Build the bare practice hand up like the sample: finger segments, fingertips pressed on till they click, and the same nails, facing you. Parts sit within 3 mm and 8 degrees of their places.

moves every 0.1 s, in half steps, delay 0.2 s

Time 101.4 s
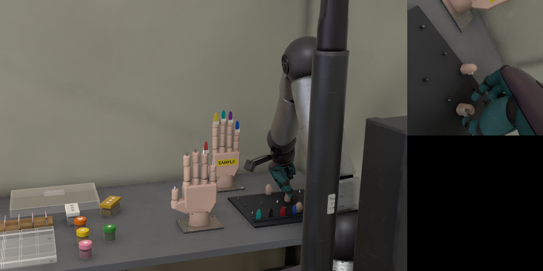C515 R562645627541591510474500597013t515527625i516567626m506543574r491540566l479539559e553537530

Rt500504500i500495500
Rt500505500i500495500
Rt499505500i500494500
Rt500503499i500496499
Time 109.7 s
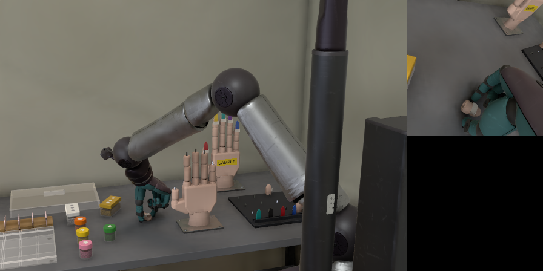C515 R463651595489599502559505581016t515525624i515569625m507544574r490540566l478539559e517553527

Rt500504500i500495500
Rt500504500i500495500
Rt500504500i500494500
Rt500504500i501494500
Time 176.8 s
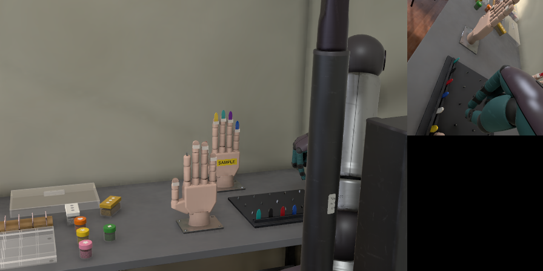C515 R571624605498600509401499490000t515539625i516553626m506544574r490540566l479539559e580536529

R504498500500502500500t501507498i501494498m500500499r500500499l500500499
R516500503501506498500t500499499i500500499
R524500506502518496500t500490500i499511500m500500501r499500500l501500500
R524504506501538492500t500485500i498516500m500500501r500500501l500500501
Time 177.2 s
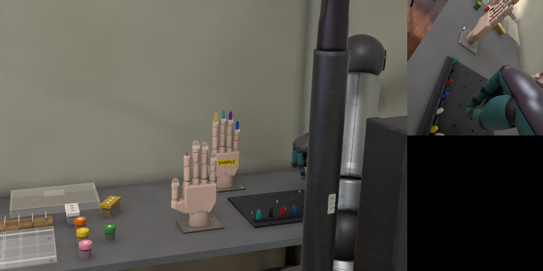C515 R572624605499600509400500491000t515540624i517553625m506544573r490540565l479539559e580536529

R517506506503560488500
R512508503503574484500
R508508501504582482500i500503500
R505508502506582483500
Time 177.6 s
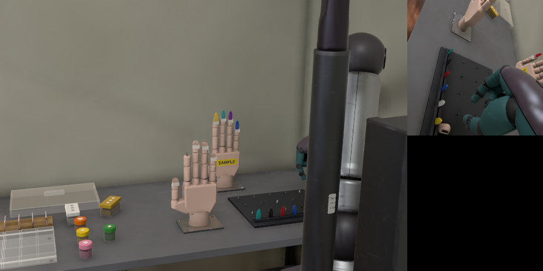C515 R575625606507599509402505517014t515527624i515567625m506544574r490540566l478539560e578534524

R505508502506584481500t500499500
R505510502506584481500
R505510502505584480500
R505510504506584483500
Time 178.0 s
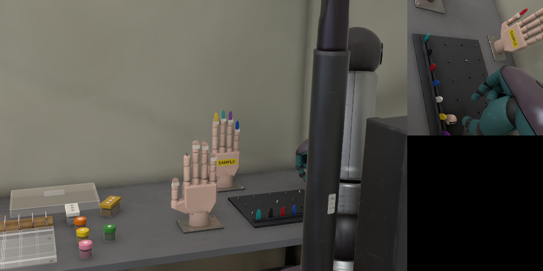C515 R576627606522597504424515564015t515525624i515568625m506544574r490540566l478539560e573531515

R505508504506582483500
R504508506506580483500
R504508506506578483500
R503508508506580483500
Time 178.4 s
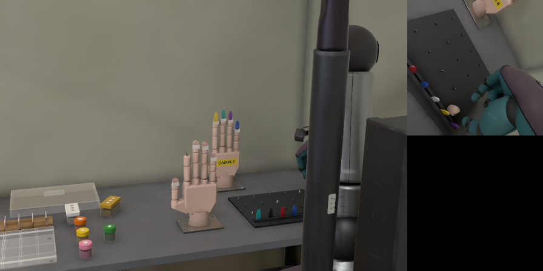C515 R578629607531595493461519590015t515525624i515568625m506544574r490540566l478539560e569530511

R505510509506582483500
R507510508506584481500
R507510508506584481500
R508508506507584479500
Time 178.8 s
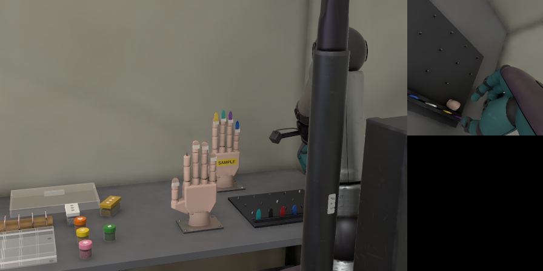C515 R578631607534592482499519598015t515525624i515568625m506544574r490540566l478539560e563531514

R508510506506584481500
R508510506505586480500
R508512506505586480500
R508512506505584480500
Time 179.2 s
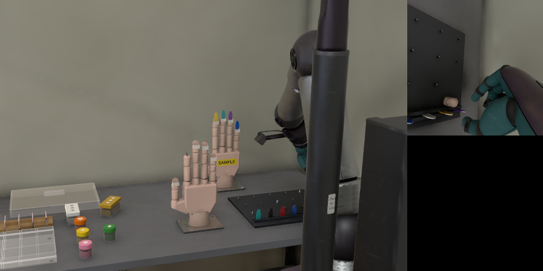C515 R579632608532590469545514588015t515525624i515568625m506544574r490540566l478539560e553534523

R509514504505584480500
R509516504504584482500
R510518502504580482500
R508526501502562486500
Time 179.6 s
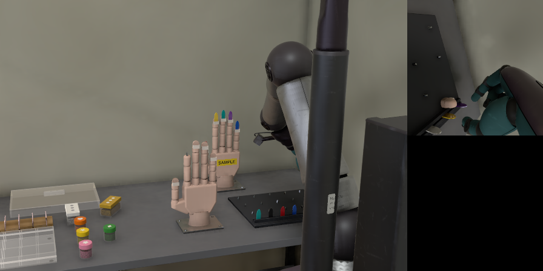C515 R580634608524587458581506559015t515525624i515568625m506544574r490540566l478539560e543542535

R508534501501540492500
R506528501
hold
R503506499
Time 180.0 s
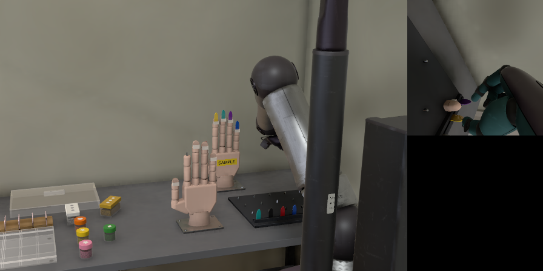C515 R581639609517587453594500534015t515525624i515568625m506544574r490540566l478539560e538549544

hold
hold
hold
hold
hold
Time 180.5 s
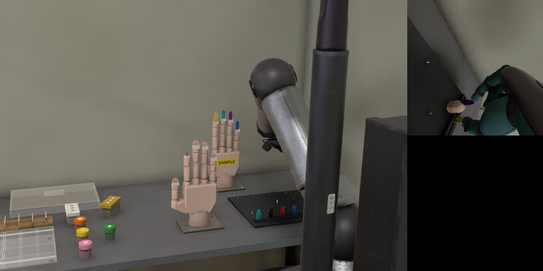C515 R581640609517587453594500533015t515525624i515568625m506544574r490540566l478539560e538550545

R503516499
R503532499
R503542499
R503540499
R501528498
hold
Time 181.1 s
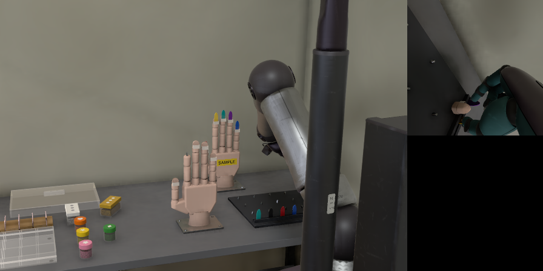C515 R581644609517587453594500533015t515525624i515568625m506544574r490540566l478539560e537552547

hold
hold
hold
Rt500505500i500495500
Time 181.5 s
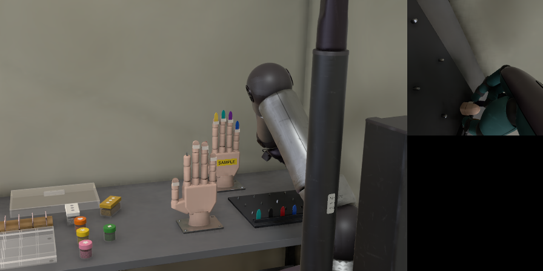C515 R581647609517587453594500533015t515525624i515568625m506544574r490540566l478539560e537553547

hold
hold
Rt500504500i500495500
Rt500504500i500495500
Ri500495500
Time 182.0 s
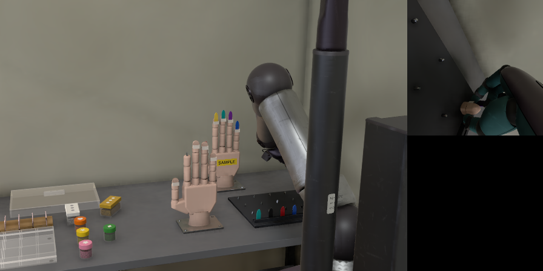C515 R581647609517587453594500533008t515530624i515563625m506544574r490540566l478539560e537553547

Rt500501499i500498499
Rt501506498i501494498m500500498r500500498l501500498
Rt501509497i501492497m500500497r500500497
Rl501500497
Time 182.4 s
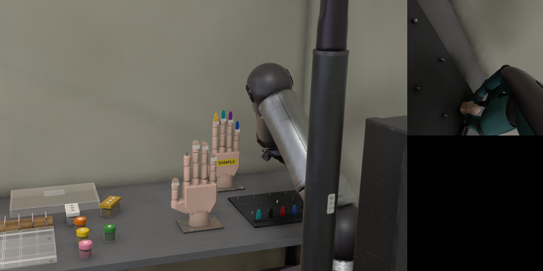C515 R581647609517587453594500533006t515531624i516560625m506544574r490540566l479539559e537553547

R503496499m500500497r500500497l501500497
R503492499m500500497r500500497
R497484503500504500500m500500497r500500497l500500498
R487474509500508500500m500500497r500500497l500500498
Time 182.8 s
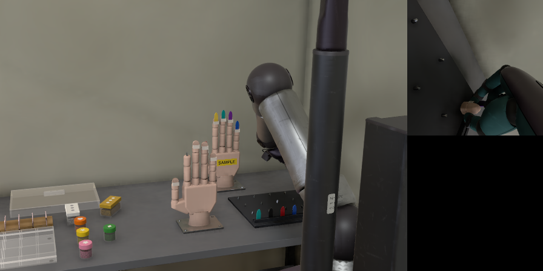C515 R581647609517587453594500534005t515532624i516560625m506544570r490540562l479539556e537553547

R466468522500518500500
R442472537500528500500m500500497r500501497l500501498
R425484550500534500500
R419500553500536500500m500500497l500501498
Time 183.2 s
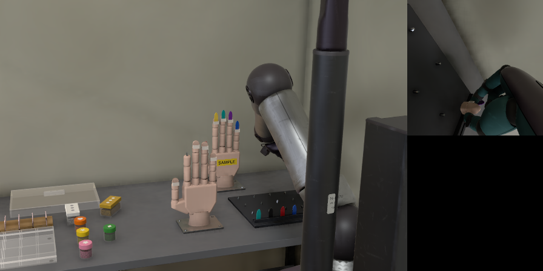C515 R577643612513587452597500526005t515532624i516560625m506544567r491540559l479540554e536554549

R429514547500532500500m500500497r499501498
R448526533500524500500
R469528521500516500500
R485524509m500501499r500502499l500501499
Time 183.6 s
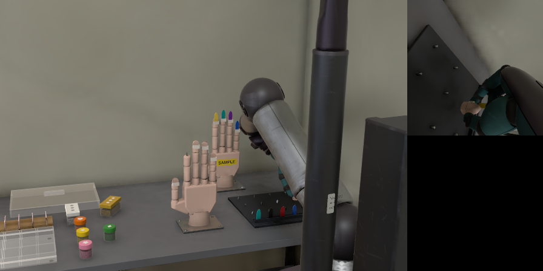C515 R565644620505587450600499509005t515532624i516560625m507544564r490541557l479541552e533565558

R495516502
hold
hold
hold
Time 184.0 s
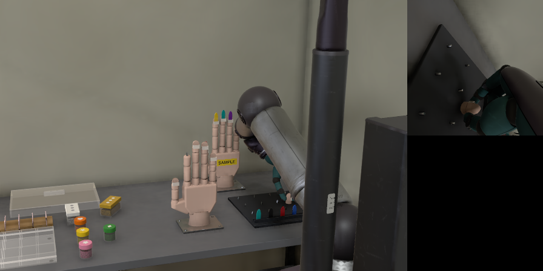C515 R563647621503587450600499505005t515532624i516560625m507545563r490543556l478542551e533568560

hold
Rt501506499i501494499
Rt500502500i500498500
Rt500499500i500501500
Rt500497500i500503500
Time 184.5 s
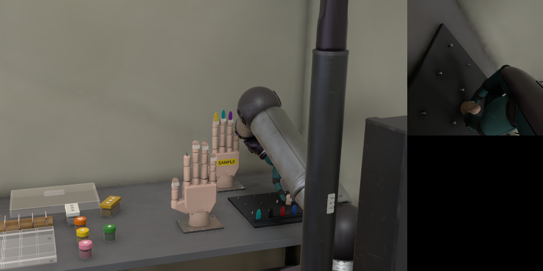C515 R563647621503587450600500505006t515531624i515561626m507545563r490543556l478542551e533568560

Rt500495500i500505500
Rt500494500i499507500m500498503r500498504l500499504
Rt500496500m500499504r500499504l500499503
Rm500499508r500498507l501498506
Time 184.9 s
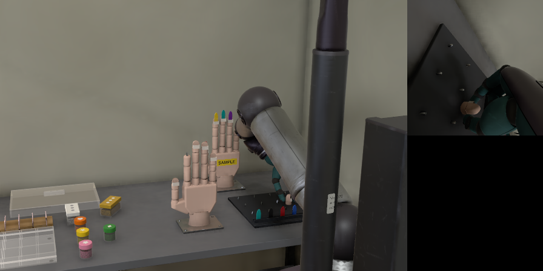C515 R563647621503587450600500505014t515526624i515566626m507544564r490542558l478541553e533568560

Ri500501500m500500505r500500504l500500503
Rr500500504l500500503
Rm500500502r500500502l500500502
R501496498m500500502r500500502
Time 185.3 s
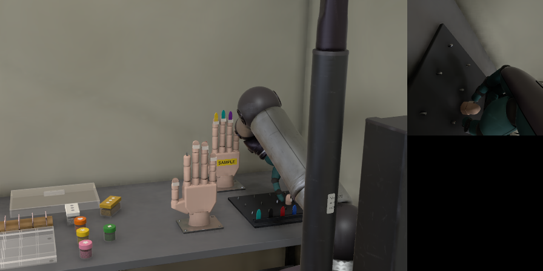C515 R563647621503587450600500505016t515525624i515569626m507543570r490541564l478540557e533568560

R501490498
R502478495499496502500m500500502r500499501l501500501
R502468490501488503500m499500502r500499501
R500466485501466507500m499500502
R498470479501444513500r500500501l500499501
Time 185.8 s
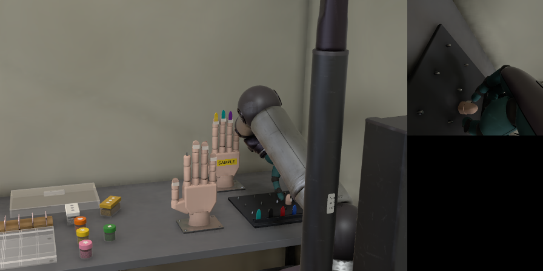C515 R563645620503587450600500507016t515525624i515569626m507543573r490541565l479540559e533566559

R498474479502428516500
R499478478501420518500
R498480479503418519500
R498480479503416519500
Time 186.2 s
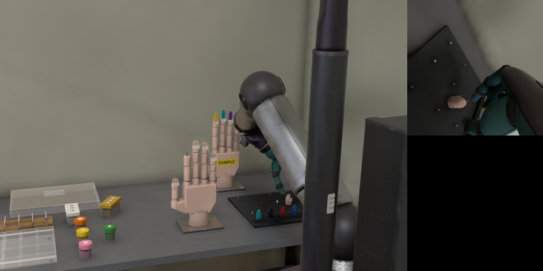C515 R563640618513588453592508539016t515525624i515569626m506543574r490540566l479539560e534554548

R497480481503416519500
R497480481503416519500
R499480482503416519500
R499480482503416519500
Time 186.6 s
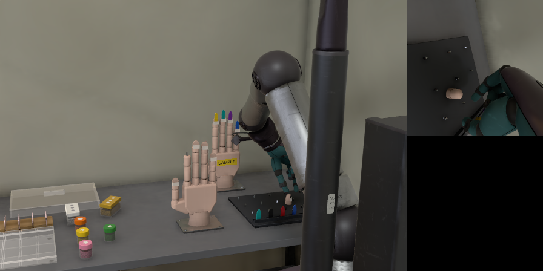C515 R563638615523590463563515576016t515525624i515569626m506543574r490540566l479539560e542542535

R500480485503418519500
R499478487503418519500
R500478489503418519500
R501478494503416519500
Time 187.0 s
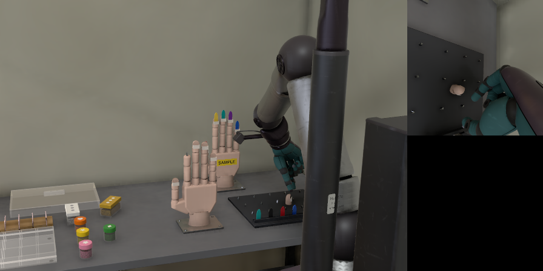C515 R562634613528593477516519597016t515525624i515569626m506543574r490540566l479539560e553535524

R501480498503416519500
R502482505503416519500
R504488511503418519500
R504494515503418519500
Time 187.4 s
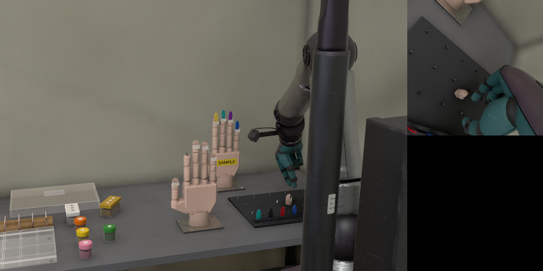C515 R562632613527596488475518595016t515525624i515569626m506543574r490540566l479539560e564532518

R503502517503416519500
R501506518502416521500
R501512518504414521500
R502514516504414521500
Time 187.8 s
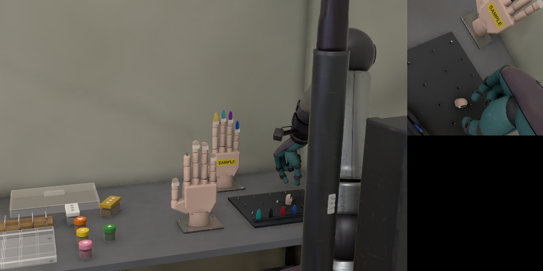C515 R562632616520598499435514575016t515525624i515569626m506543574r490540566l479539560e574533522

R502518514504414521500
R503522512502420521500
R504530511502440516500
R502534510502462510500
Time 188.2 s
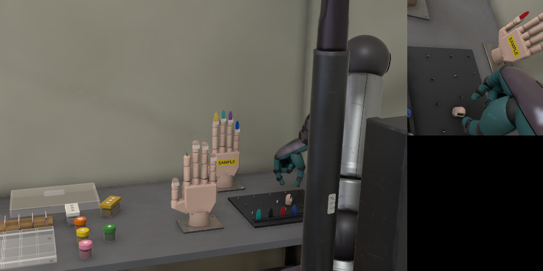C515 R562635619507599507407504537016t515525624i515569626m506543574r490540566l479539560e584538533

R502528505
R499516502
R500506500500498500500
hold
